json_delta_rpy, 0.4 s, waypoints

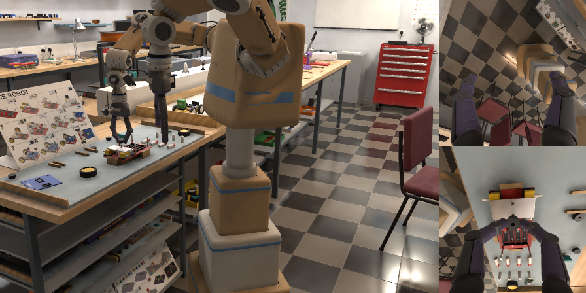R 399 -272 97, 0 0 -100, 68 -73 0, 18, tips 0 -17 145, 0 18 146. L 305 312 299, 0 0 -100, 0 -100 0, 126, tips 0 75 146, 0 -74 147. Base. Camera 407 1311 588, -23 -92 -32, -97 24 2

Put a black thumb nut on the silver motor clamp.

{"right": {"position": {"x": 3.0, "y": 2.7, "z": -9.5}, "rotation": {"roll": 0.0, "pitch": -0.2, "yaw": 0.2}, "grip": 0.03, "thumb": {"thumb_x": 0.0, "thumb_y": 10.6, "thumb_z": -4.4}, "index": {"index_x": 0.0, "index_y": -17.5, "index_z": -7.1}}, "left": {"position": {"x": -0.3, "y": 0.3, "z": 0.0}}, "base": {"forward": -0.5, "left": -0.4, "turn_left": 0.0}}
